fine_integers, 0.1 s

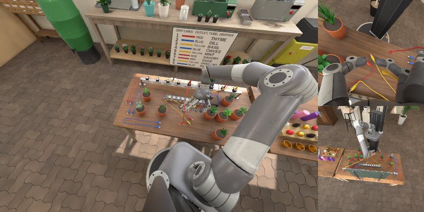R 442 157 156, -57 -28 -77, -62 77 17, 21, tips 0 -23 158, 30 126 155, 0 21 160, -30 131 150. Base. Head 35 61. Camera -6 194 858, 40 28 -87, 57 -82 0
44216,15723,15643,8893,-22880,817,2125,0,-2337,15826,3034,12649,15521,0,2118,15983,-3034,13108,15041,0,0,0,6124,10613

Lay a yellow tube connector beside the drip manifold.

44209,15810,15665,9024,-22869,906,2101,0,-2384,15797,3034,12550,15596,0,2128,15976,-3034,13438,14309,7,0,-3,6124,10613
